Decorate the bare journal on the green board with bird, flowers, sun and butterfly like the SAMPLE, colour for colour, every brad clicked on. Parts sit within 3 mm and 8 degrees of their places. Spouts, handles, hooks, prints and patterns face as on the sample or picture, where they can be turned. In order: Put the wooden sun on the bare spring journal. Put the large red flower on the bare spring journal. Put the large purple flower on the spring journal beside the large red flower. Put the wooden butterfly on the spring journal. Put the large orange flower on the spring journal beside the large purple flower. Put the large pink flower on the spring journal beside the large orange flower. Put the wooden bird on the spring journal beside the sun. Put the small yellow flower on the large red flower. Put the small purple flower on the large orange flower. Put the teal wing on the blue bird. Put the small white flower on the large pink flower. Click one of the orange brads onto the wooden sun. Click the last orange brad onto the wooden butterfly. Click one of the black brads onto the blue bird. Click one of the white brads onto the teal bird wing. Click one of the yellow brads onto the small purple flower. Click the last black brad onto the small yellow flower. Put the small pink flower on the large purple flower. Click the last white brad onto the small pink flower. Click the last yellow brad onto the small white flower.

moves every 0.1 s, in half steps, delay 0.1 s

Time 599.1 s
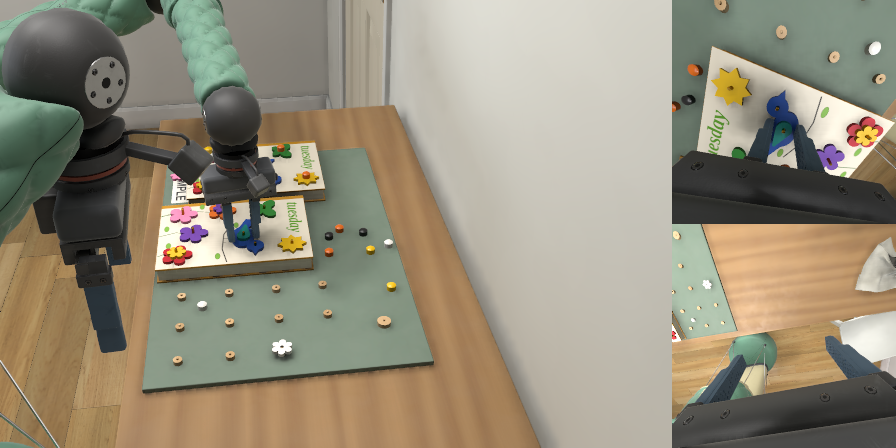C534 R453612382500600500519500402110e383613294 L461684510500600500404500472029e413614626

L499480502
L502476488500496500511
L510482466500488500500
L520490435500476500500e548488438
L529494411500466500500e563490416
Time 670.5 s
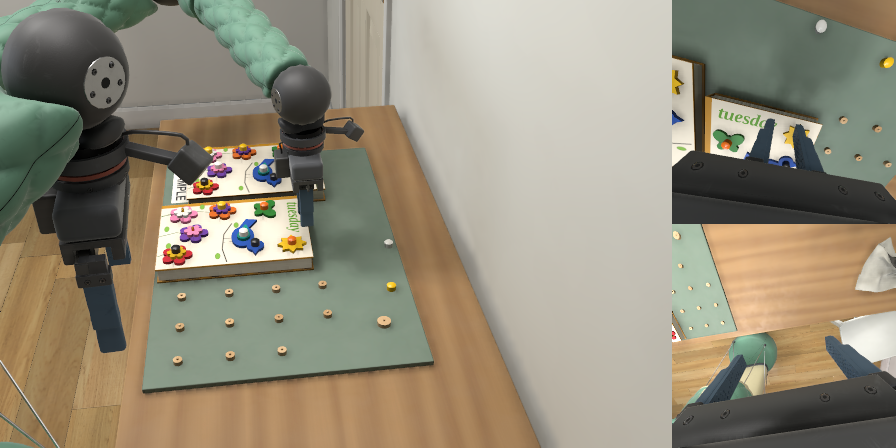C534 R453612382500600500519500402110e383613294 L489678514499600500517500401027e417608619

L610502504501496498500e545518443
L603510504e545526443
L592524503499498497500e544532445
L573540504e537536454
L548538504
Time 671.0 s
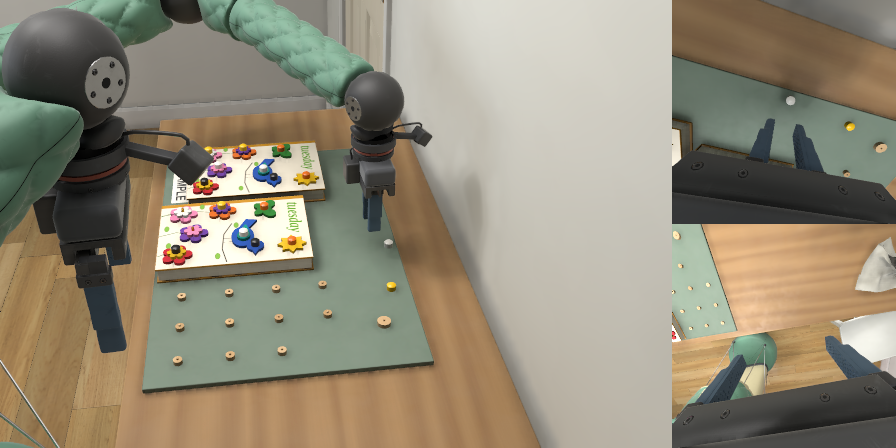C534 R453612382500600500519500402110e383613294 L513681515499600500519500402027e427612607

L524524502501498498500
L509510500
hold
hold
hold
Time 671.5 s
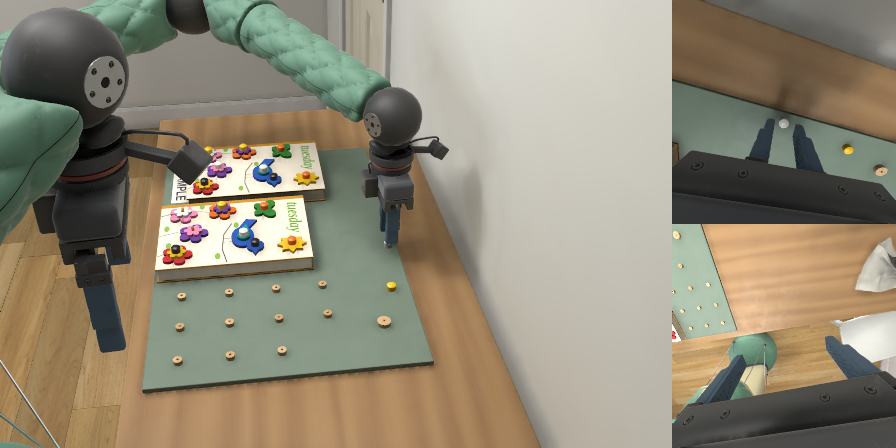C534 R452612382500600500519500402110e383613294 L520687515500600500520500402027e430616603

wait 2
L499506502
L499514502
L499520502
L499516502
L497510501
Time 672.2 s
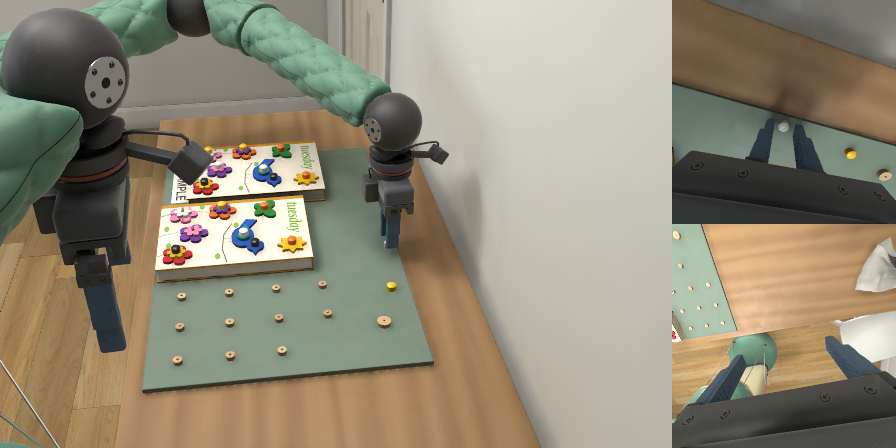C534 R453612382500600500519500402110e383613294 L521690515500600500520500402027e430617603

L497504501
hold
L499498502498500499473
hold
hold
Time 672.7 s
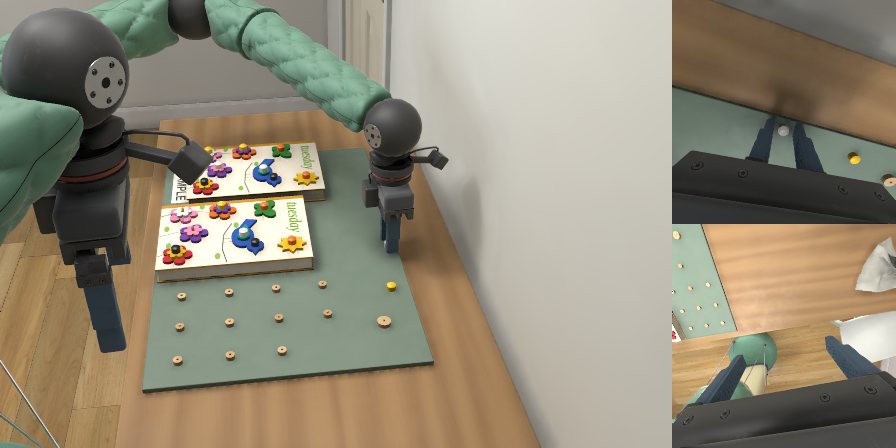C534 R453612382500600500519500402110e383613294 L521692515500600500520500402027e430618603

L497496501
hold
hold
L497494501
L495486502
L487474502
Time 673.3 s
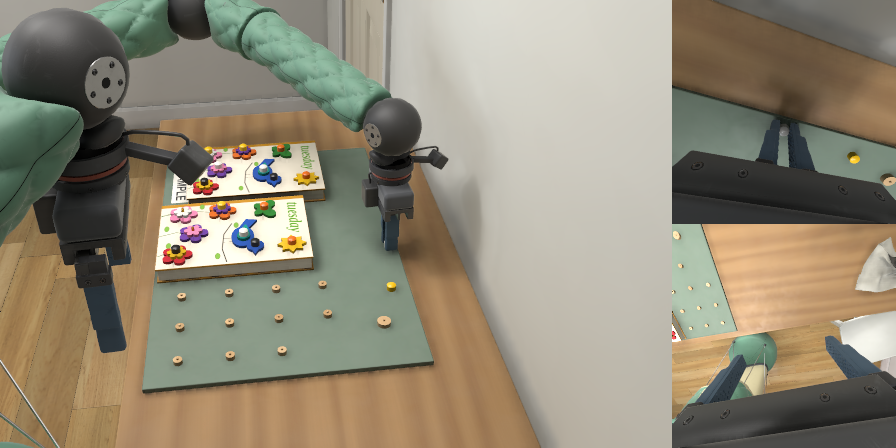C534 R453612382500600500519500402110e383613294 L521692515500600500520500402013e430618603

L465454501
L438438500e479464521
L411436499
L395450499
L388474500501500503500e469486540
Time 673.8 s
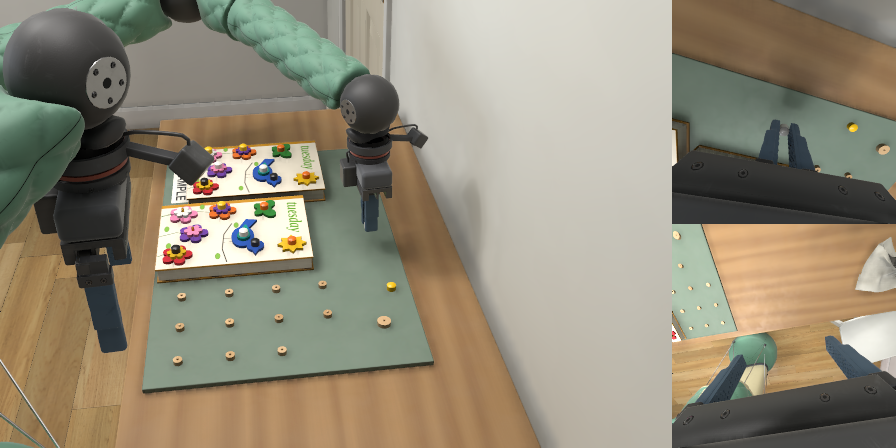C534 R453612382500600500519500402110e383613294 L510681515501600500520499402013e425611609

L389490498e471490536
L389498498e471494536
L389500498e472496535
L386500499e470494534
L387498497e472494530
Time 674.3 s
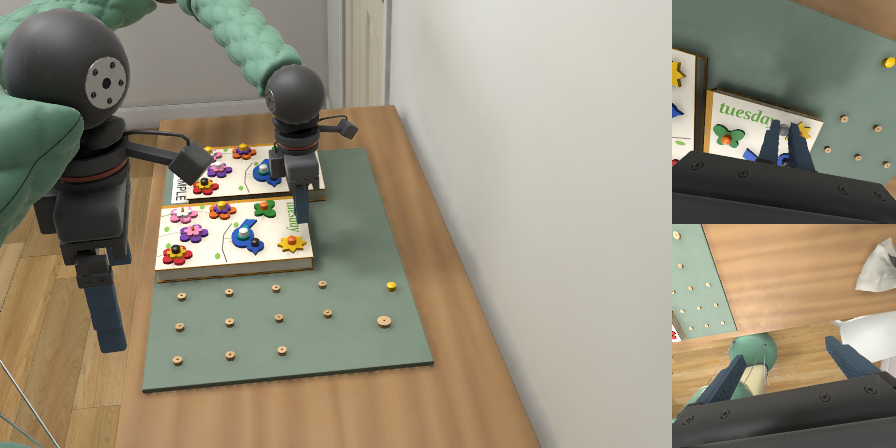C534 R453612382500600500519500402110e383613294 L482678514501600500520500402013e415606621

L386498499e472498530
L389498498e476500528
L391500499e477500526
L398498498e479496521
L413498500e483496514
